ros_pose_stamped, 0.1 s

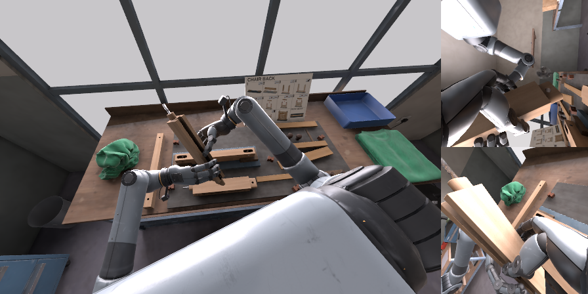R 413 -78 299, -64 72 -28, 71 41 -57, 54, tips 17 11 123, 27 81 125, 6 81 124, -16 82 121. L 366 -90 242, 28 -90 -33, 70 43 -58, 75, tips 17 -1 124, 28 -92 125, 6 -93 125, -17 -92 121. Base. Head -24 55. Camera 117 -29 742, 52 -23 -82, -41 -91 0
right_pose: {position: {x: 0.4128, y: -0.0783, z: 0.2989}, orientation: {x: -0.538, y: -0.591, z: -0.063, w: 0.598}}
right_gripper: {position: 0.0536}
right_thumb: {thumb_x: 0.0166, thumb_y: 0.0109, thumb_z: 0.1234}
right_index: {index_x: 0.0266, index_y: 0.0807, index_z: 0.1248}
right_middle: {middle_x: 0.0056, middle_y: 0.0812, middle_z: 0.1245}
right_ring: {ring_x: -0.0157, ring_y: 0.0817, ring_z: 0.1209}
left_pose: {position: {x: 0.3662, y: -0.0903, z: 0.2419}, orientation: {x: 0.246, y: 0.776, z: -0.476, w: 0.332}}
left_gripper: {position: 0.0750}
left_thumb: {thumb_x: 0.0169, thumb_y: -0.0010, thumb_z: 0.1239}
left_index: {index_x: 0.0277, index_y: -0.0921, index_z: 0.1250}
left_middle: {middle_x: 0.0056, middle_y: -0.0930, middle_z: 0.1251}
left_ring: {ring_x: -0.0166, ring_y: -0.0921, ring_z: 0.1211}
base: {forward: 0.0000, left: 0.0000, turn_left: 0.000}
head: {pan: -0.418, tilt: 0.960}

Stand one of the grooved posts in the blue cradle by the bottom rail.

right_pose: {position: {x: 0.4126, y: -0.0783, z: 0.2997}, orientation: {x: -0.538, y: -0.591, z: -0.064, w: 0.598}}
right_gripper: {position: 0.0387}
right_thumb: {thumb_x: 0.0198, thumb_y: 0.0448, thumb_z: 0.1164}
right_index: {index_x: 0.0246, index_y: 0.0598, index_z: 0.1208}
right_middle: {middle_x: 0.0056, middle_y: 0.0682, middle_z: 0.1210}
right_ring: {ring_x: -0.0156, ring_y: 0.0768, ring_z: 0.1202}
left_pose: {position: {x: 0.3659, y: -0.0902, z: 0.2420}, orientation: {x: 0.246, y: 0.776, z: -0.476, w: 0.332}}
left_gripper: {position: 0.0678}
left_thumb: {thumb_x: 0.0170, thumb_y: -0.0048, thumb_z: 0.1239}
left_index: {index_x: 0.0278, index_y: -0.0889, index_z: 0.1250}
left_middle: {middle_x: 0.0056, middle_y: -0.0872, middle_z: 0.1250}
left_ring: {ring_x: -0.0166, ring_y: -0.0862, ring_z: 0.1211}
